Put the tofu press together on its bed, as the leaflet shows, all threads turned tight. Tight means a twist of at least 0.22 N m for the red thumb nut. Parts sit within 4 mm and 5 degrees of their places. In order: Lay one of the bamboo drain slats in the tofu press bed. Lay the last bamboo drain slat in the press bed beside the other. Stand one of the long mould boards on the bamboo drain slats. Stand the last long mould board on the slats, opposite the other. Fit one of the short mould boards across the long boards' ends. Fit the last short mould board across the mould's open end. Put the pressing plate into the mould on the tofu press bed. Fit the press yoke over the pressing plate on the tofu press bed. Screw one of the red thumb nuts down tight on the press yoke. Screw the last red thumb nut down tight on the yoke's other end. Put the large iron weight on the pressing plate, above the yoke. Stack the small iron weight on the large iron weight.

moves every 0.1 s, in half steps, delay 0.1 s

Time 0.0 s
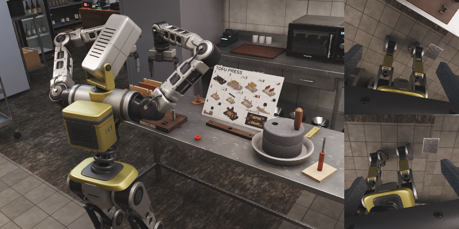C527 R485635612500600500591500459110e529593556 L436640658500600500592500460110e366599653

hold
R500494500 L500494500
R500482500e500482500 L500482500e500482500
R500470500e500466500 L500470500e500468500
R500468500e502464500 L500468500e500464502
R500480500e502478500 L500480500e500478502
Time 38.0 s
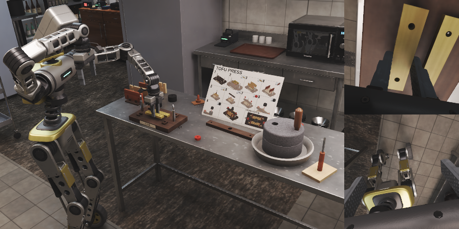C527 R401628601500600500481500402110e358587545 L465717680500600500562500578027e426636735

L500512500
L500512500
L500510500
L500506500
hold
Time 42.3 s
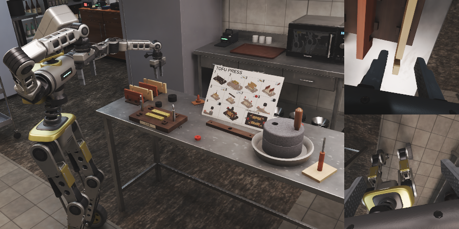C527 R401628601500600500481500402110e357587545 L467699790500600500563500578040e400635767

L495514505500500500497
L488528510500500500497
L486536509
L488536508
L491532504
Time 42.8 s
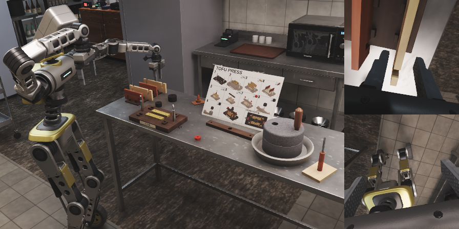C527 R401628601500600500481500402110e357587545 L465706792500600500563500578037e398637768

L495528503500498500500
L498526502
L500524500
L500524500
L500520500
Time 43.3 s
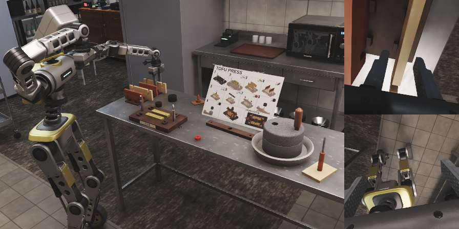C527 R401628601500600500481500402110e357587545 L464713793500600500562500578037e399640767

L500512500
hold
hold
L500500500500500500463
hold
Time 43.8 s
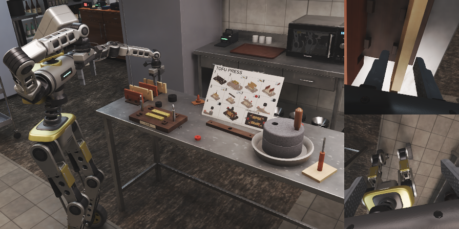C527 R401628601500600500481500402110e357587545 L464715792500600500562500578022e400640767

hold
hold
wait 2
L500496500e498492500
L500478500e495486503
L500458500e494480507
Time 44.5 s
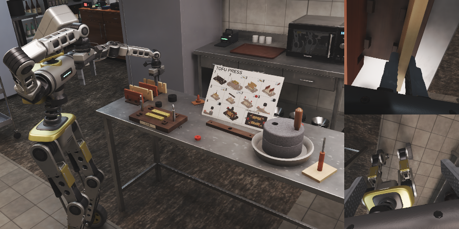C527 R401629601500600500481500402110e357587545 L464714793500600500562500578011e399639767

L500438500
L500424498
L502416488
L503418474
L510446441
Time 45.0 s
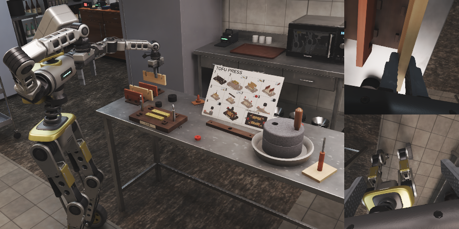C527 R401629601500600499481500402110e358586545 L464695791500600500562500578011e396632770

L517478410
L520496396
L520500394
L518500395
L518500395e526490483
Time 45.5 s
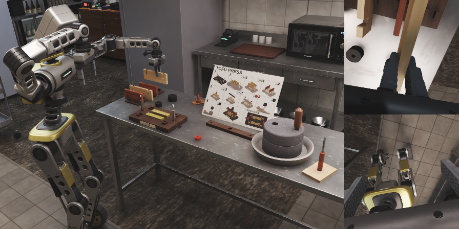C527 R401628601500600499481500402110e358586545 L469691766500600500562500578011e397631768

L520500394e534486476
L520498394
L518500395
L520500396
L520500396
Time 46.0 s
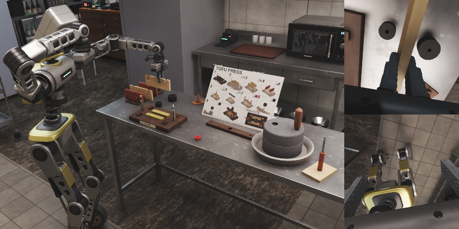C527 R401628601500600499481499402110e358587545 L473691737500600500562500578011e407628760

L520500396
L519502398
L518502402e544492446
L517508410e540492445
L515514419
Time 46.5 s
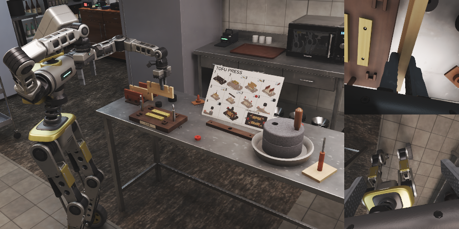C527 R401628601500600499481499402110e358586545 L478691709500600500562500578011e419627746

L512522431
L510528443
L507534458
L504538472
L503534486
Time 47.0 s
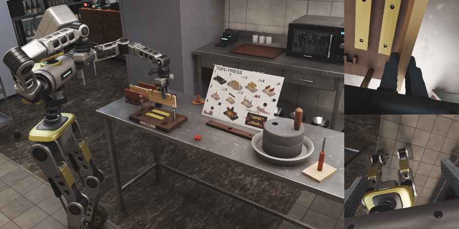C527 R401629601500600500481500402110e358586545 L481699694500600500562500578011e425630736

L501528496
L500516500
hold
hold
hold
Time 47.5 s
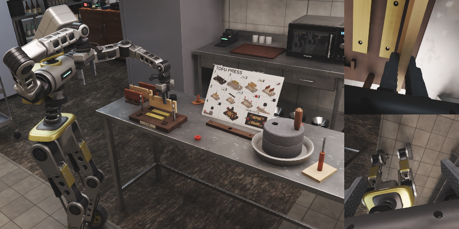C527 R401628601500600500481500402110e358586545 L481704693500600500562500578011e425632736

L500502500
L500506500
L500510500
L500512500
L500512500
L500510500
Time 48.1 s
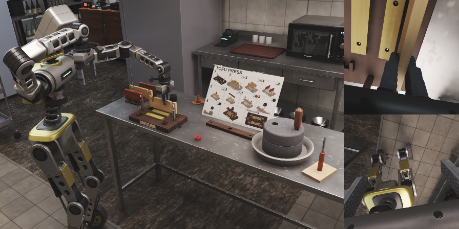C527 R401628601500600500481500402110e358587545 L481706693500600500562500578011e426633735

L500510500
L500512500
L500512500
L500510500
L500510502
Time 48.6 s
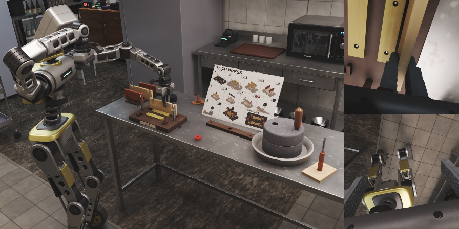C527 R401628601500600500481500402110e358586545 L481710692500600500562500578011e426635735

hold
hold
L500500500500500500527
hold
hold
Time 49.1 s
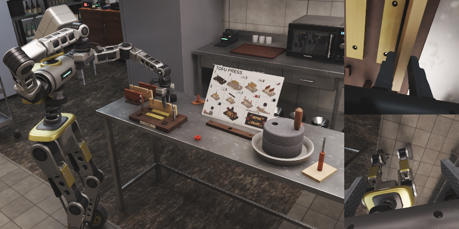C527 R401629601500600500481500402110e358586545 L481710693500600500562500578038e426635735

hold
hold
hold
hold
L500488500
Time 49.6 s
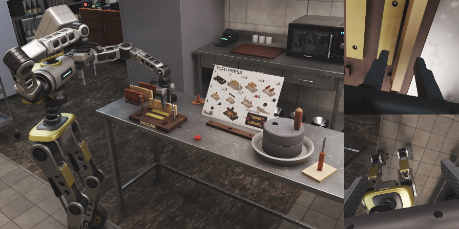C527 R401628601500600500481500402110e358586545 L481710693500600500562500578038e426635735

L500468500
L499448504
L496438511
L481452535
L466478564
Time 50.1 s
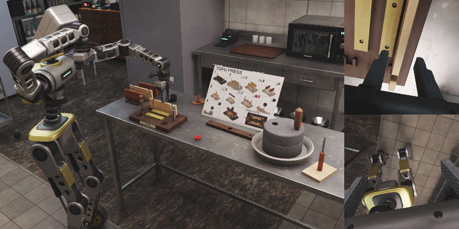C527 R401629601500600500481500402110e358586545 L479698696500600500562500578038e423630740

L456498585
L453504590e443494576
L453504590
L451502590
L450502592
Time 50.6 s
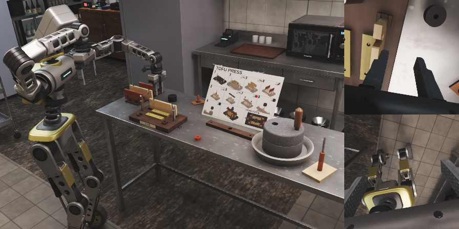C527 R401629601500600500481500402110e358587545 L467698720500600499562500578038e408629760

L453502590
L453504588
L455504587
L459502579
L463502572
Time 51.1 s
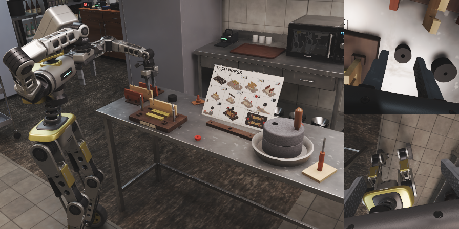C527 R401628601500600500481500402110e358587545 L455699744500600499562500578038e389633773

L466502564
L469502559502500500500
L473502552
L477502542
L483500535
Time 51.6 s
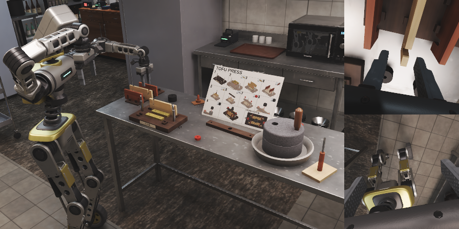C527 R401628601500600500481500402110e358587545 L447699759500600500562500578038e378636778

L486500530
L490502518
hold
L500500502
hold
L500500500
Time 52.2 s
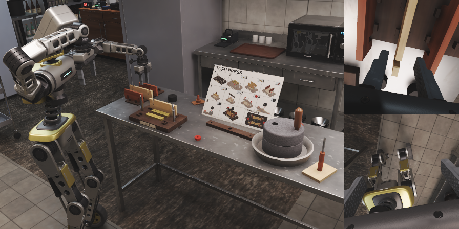C527 R401628601500600500481500402110e358586545 L445699763500600500562500578038e375637778

L498508502
L493522505
L488532508
L489536506
L493534505
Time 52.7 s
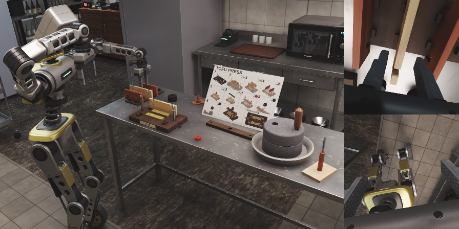C527 R401628601500600500481500402110e358586545 L443705765500600500562500578038e373637779

L495530503
L498526502
L500526500
L500524500
L500522500
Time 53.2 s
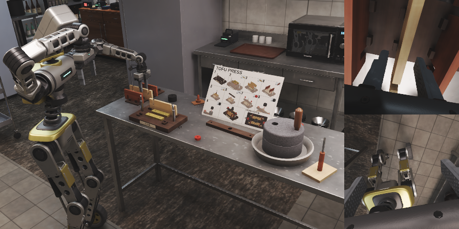C527 R401628601500600500481500402110e358586545 L442713765500600500562500578038e374638778

L500514500
L500506500
hold
hold
L500500500500500500462
hold
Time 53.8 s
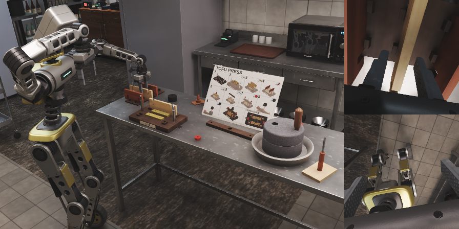C527 R401628601500600500481500402110e358587545 L442715765500600500562500578038e375638778

hold
hold
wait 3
L500486500
L500466500
L500446500
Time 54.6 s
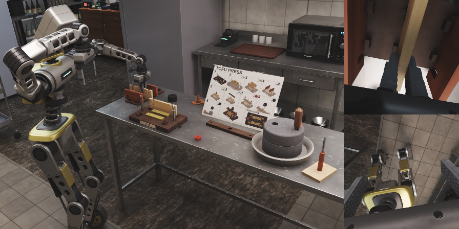C527 R401629601500600500481500402110e358587545 L442713765500600500562500578011e374638778

L500432500
L500418500
L500406500
L501400494
L505400487
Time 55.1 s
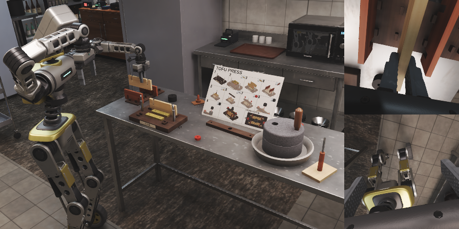C527 R401628601500600500481500402110e358586545 L442691765500600500562500578011e371637779

L512416464
L518438434
L522460413
Re500500500 L525476401e555472483
L527488399
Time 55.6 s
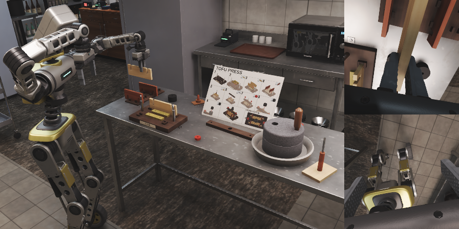C527 R401628601500600499481499402110e358586545 L446674749500600500562500578011e383632776

L527492399
L525498399
L527500399
L527500399
L525500399e563474450
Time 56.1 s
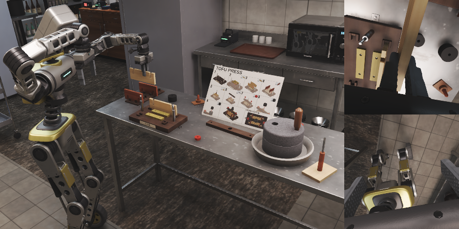C527 R401628601500600499481499402110e358586545 L453672722500600501562500578011e400625766

L525500399e563474444
L527502399e562478437
L527510401
L526520403
L523532409
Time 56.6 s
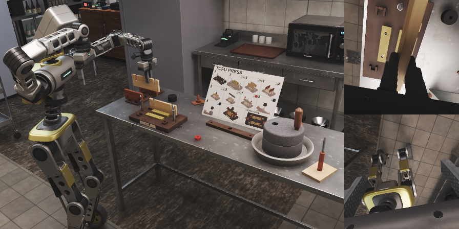C527 R401628601500600499481499402110e358586545 L460674694499600500562500578011e417621748

L521544417
L518556432
L513562448
L509564465
L506562479
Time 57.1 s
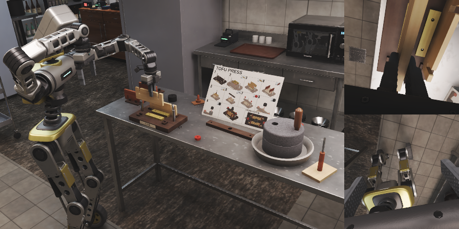C527 R401629601500600499481499402110e358586545 L465688675500600500562500578011e425626734

L504556489
L502548492
L501540496e504510493
L500532500
L500520500
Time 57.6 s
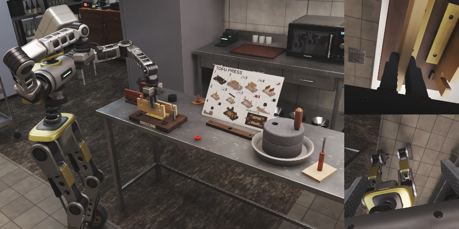C527 R401629601500600500481500402110e358587545 L465702672500600500562500578011e427631731

hold
hold
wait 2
L500500500
L500504500
L498510500
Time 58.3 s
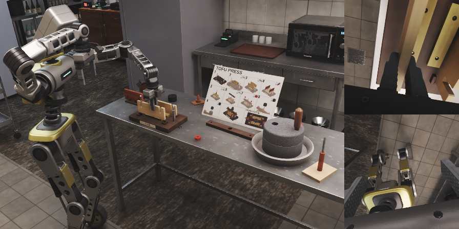C527 R401628601500600500481500402110e358587545 L465704672500600500562500578011e427632731

L498512500
L500512500
L500510502
L500510502
L500512500
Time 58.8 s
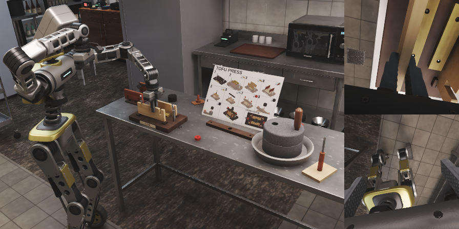C527 R401629601500600500481500402110e358587545 L465707673500600500562500578011e427633731

L500512500
L500510500
L500510500
L500508500
hold
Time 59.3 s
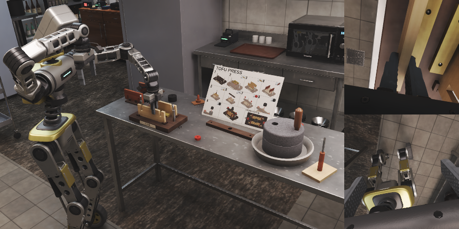C527 R401628601500600500481500402110e358587545 L465710673500600500562500578011e428635731

hold
L498500500500500500527
hold
L500500500
hold
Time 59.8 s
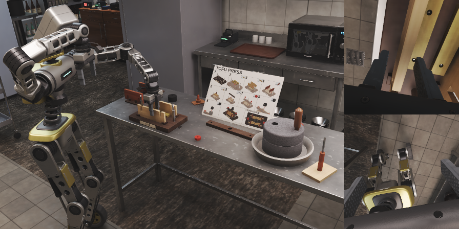C527 R401628601500600500481500402110e358587545 L465710673500600500562500578038e428635731

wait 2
L500496500
L500478500
L502456502
L500442510
L499442526
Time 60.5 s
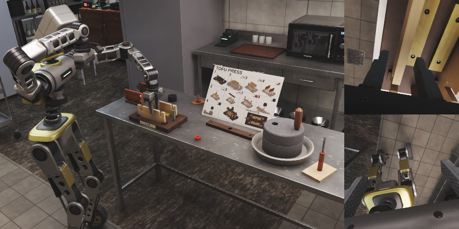C527 R401629601500600500481500402110e358587545 L465704673500600500562500578038e427631732

L494464558
L492490586
L491502602
L491502604
L489502604
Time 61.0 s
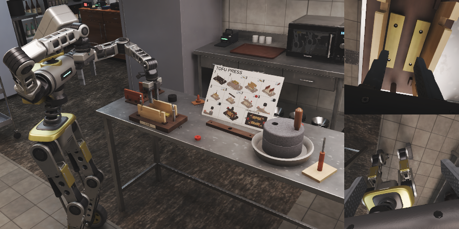C527 R401628601500600500481500402110e358587545 L464697693500600500562500578038e417630750

L489504602e449498559
L491504602
L491502602
L491502604
L491502604
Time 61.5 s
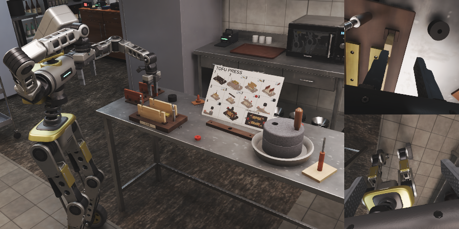C527 R401628601500600500481500402110e357587545 L461698721500600500562500578038e403631765

L491502604
L491502602
L490502600
L490502596
L492502588
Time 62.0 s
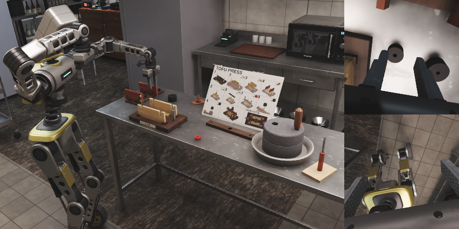C527 R401628601500600500481500402110e357587545 L459699752500600500562500578038e390634773

L494502578
L494502570
L493502562
L495502554
L497502546
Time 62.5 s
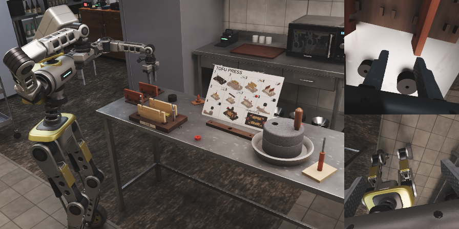C527 R401628601500600500481500402110e357587545 L457699769500600500562500578038e386635775

L497500536
L496500528
hold
hold
hold
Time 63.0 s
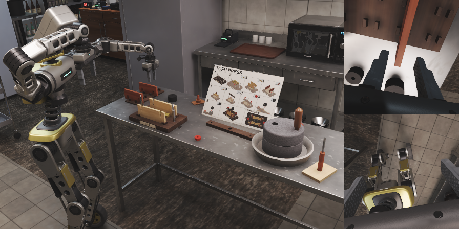C527 R401628601500600500481500402110e357587545 L456699776500600500562500578038e385636775

L500500500
L500502502
L495514505
L488528508
L488536510
L490536508
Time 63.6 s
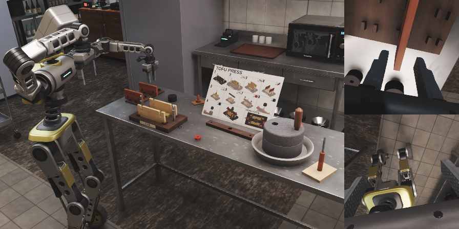C527 R401628601500600500481500402110e358587545 L455703777500600500562500578038e384636775

L493532507
L495528503
L498526502
L500524500
L500524500
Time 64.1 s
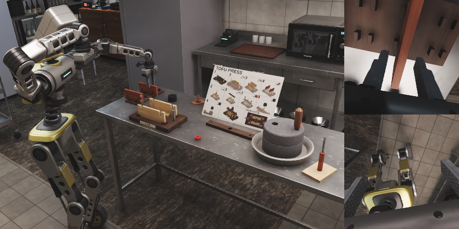C527 R401628601500600500481500402110e358587545 L453712779500600500562500578038e384638775

L500520500e506498499
L500510500e504496501
Le502496500
hold
hold
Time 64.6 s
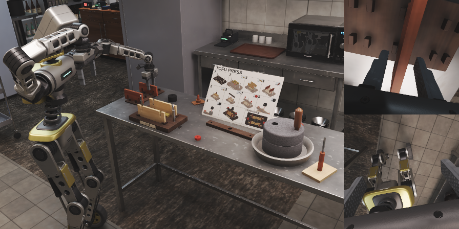C527 R401628601500600500481500402110e358586545 L453715779500600500562500578038e385637775

L500500500500500500462
hold
hold
hold
hold
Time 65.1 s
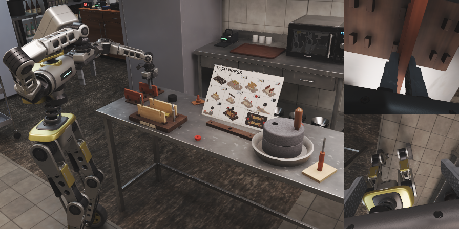C527 R401629601500600500481500402110e358586545 L453715779500600500562500578011e385637775

hold
L500496500
L500478500
L500454500
L500434500
L500422500500498500500
L500414500500490500500
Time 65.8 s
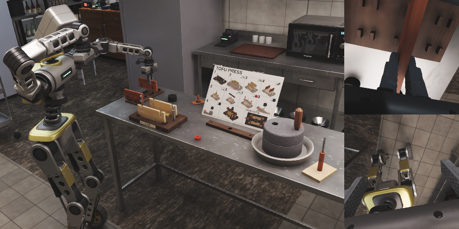C527 R401628601500600500481500402110e358586545 L453702779500600500562500578011e382636776

L501412496500480500500
L501414486500470502500
L502424472500466502500
L504444450500466500500
L506466434500468500500
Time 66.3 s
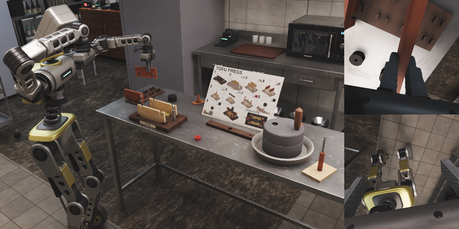C527 R401628601500600499481500402110e358586545 L454681772500600500539500592011e382634776

L506482434500466500500
L504490442500464502500
L504494442500464502500
L505494436500464500500e519486490
L506496430500462500500
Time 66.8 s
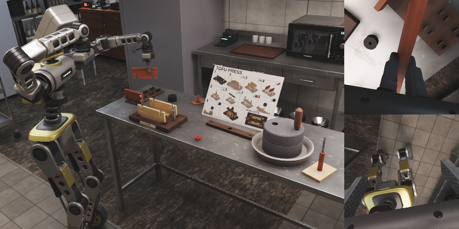C527 R401629601500600499481499402110e358586545 L455678755499600500507500600011e386632774

L507496426500462500500
L506500422500462500500
L505500417498462500500
L506500413498464500500
L507500418500464500500
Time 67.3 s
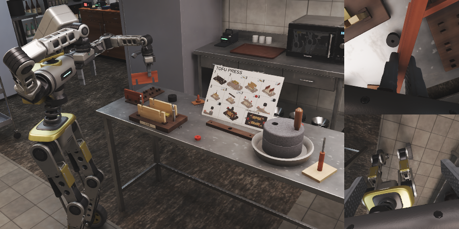C527 R401628601500600499481499402110e358587545 L456677733500600500472500596011e395629770

L505500436500462500500
L504500452500462500500
L502502462498462500500
L502502462498464500500
L503506456500468500500e522488482
